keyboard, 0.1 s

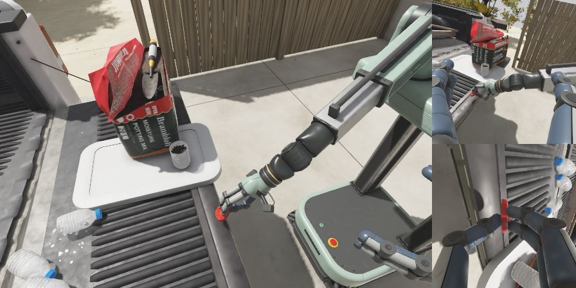R 4 622 325, -72 66 -22, -63 -75 -19, 3, tips 0 -10 144, 12 11 145, -12 11 146. L 238 300 153, -58 7 81, 80 -15 58, 126, tips 0 75 145, 12 -74 147, -12 -74 147. Camera 684, -3 73 68, 100 5 0

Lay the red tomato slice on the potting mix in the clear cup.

R> a10 r15 w15 l1 x3
